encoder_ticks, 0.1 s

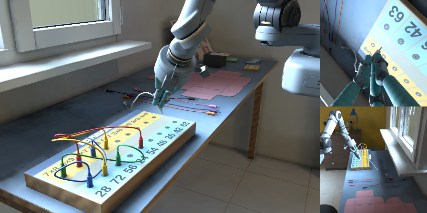R joints -19 -49 43 115 -68 56 18, 484 255 117, 48 -37 -79, -84 7 -54, 8. Torso joints 727. Camera 58 1030 430, 45 -82 -35, -88 -48 0
1836,1495,2532,3353,1279,2686,2249,8,727

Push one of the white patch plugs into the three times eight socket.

1840,1480,2538,3355,1258,2691,2288,0,727
